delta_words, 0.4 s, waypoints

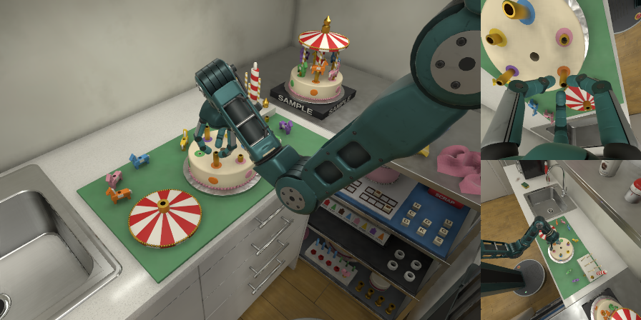R -50 518 631, -12 99 2, -24 -1 -97, 23, tips 0 -19 152, 17 10 152, -17 10 152. Base. Camera 654, 2 66 75, 100 -2 0

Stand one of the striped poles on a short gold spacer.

R right 54 up 37 away 139 tipaway 1 tipright 2 close 1t500501500i499500500m501500500
